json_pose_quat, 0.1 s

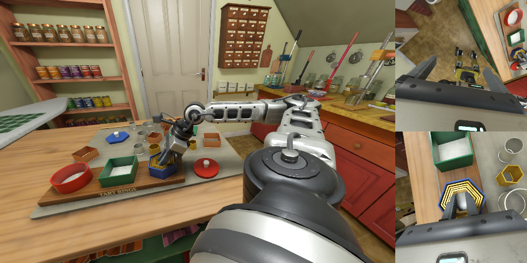R 370 -311 70, 43 38 -82, 68 -73 1, 21. L 366 170 456, 0 0 -100, 0 -100 0, 110. Base. Head -59 30. Camera 86 -78 386, 44 -75 -49, -86 -51 0
{"right": {"position": [0.370, -0.311, 0.070], "rotation": [0.104, -0.888, -0.350, -0.281], "gripper": 0.021}, "left": {"position": [0.366, 0.170, 0.456], "rotation": [0.001, 1.000, 0.001, 0.001], "gripper": 0.110}, "base": [0.000, 0.000, 0.000], "head": [-1.034, 0.517]}

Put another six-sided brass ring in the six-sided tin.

{"right": {"position": [0.371, -0.311, 0.069], "gripper": 0.011}, "left": {"position": [0.366, 0.169, 0.456]}, "head": [-1.033, 0.517]}
